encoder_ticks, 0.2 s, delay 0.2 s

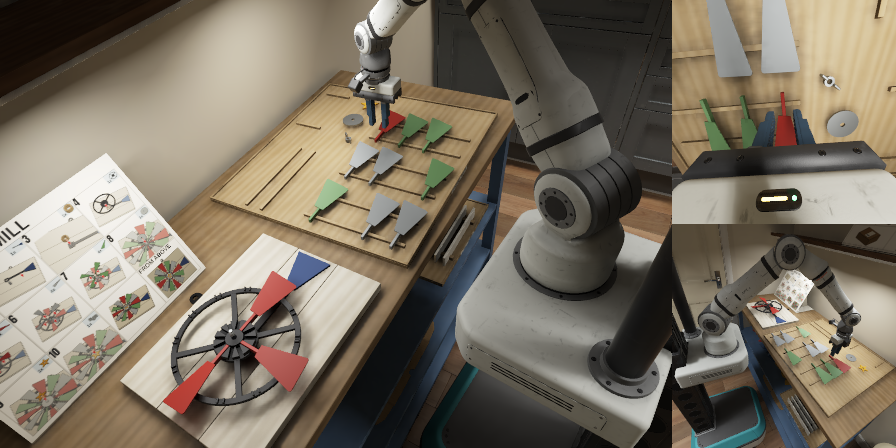R joints 23 41 92 1 47 59, 604 -225 65, 1 1 -100, 99 14 1, 26. Torso joints 512. Base. Camera -30 615 744, 51 -50 -70, -78 -61 -13
2307,2510,3095,2059,2584,2716,26,512,0,0,2048

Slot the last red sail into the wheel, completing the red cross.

2307,2521,3099,2056,2566,2716,26,512,0,0,2048
